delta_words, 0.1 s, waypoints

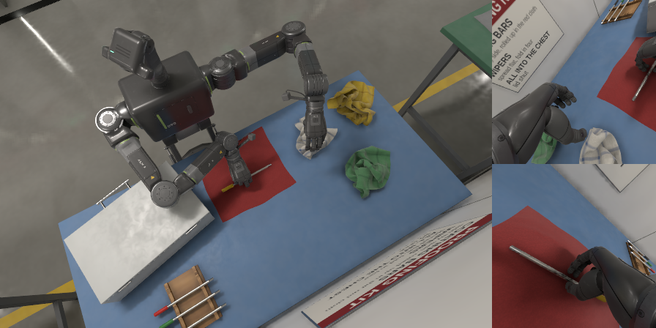R -77 1152 405, 0 100 -1, 45 -1 -90, 15, tips 15 31 124, 24 62 126, 7 61 125, -10 41 66, -22 39 60. L 177 976 499, -1 100 -1, -5 0 100, 60, tips 15 -9 124, 21 -84 126, 4 -85 125, -12 -85 122, -27 -83 111. Base. Camera 2019, -6 92 38, 100 6 0

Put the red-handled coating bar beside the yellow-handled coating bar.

R up 8 open 1t500499500i500500500m500500500r500500499l500500500 L right 0 tipaway 0 close 1t500500500i500500500m500500500r500501500l499496498 B500500500
